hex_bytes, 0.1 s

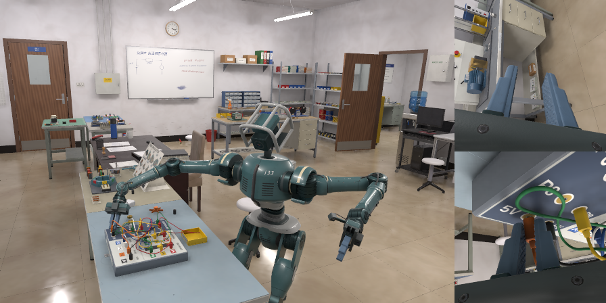R -555 777 1566, -6 74 -67, 100 1 -8, 12. L 414 613 1069, -54 35 -77, 3 92 40, 30. Base. Camera 846, 1 23 97, 100 -2 0

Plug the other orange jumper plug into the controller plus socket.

811800813800800800FFF800800800800800800BAB800800800
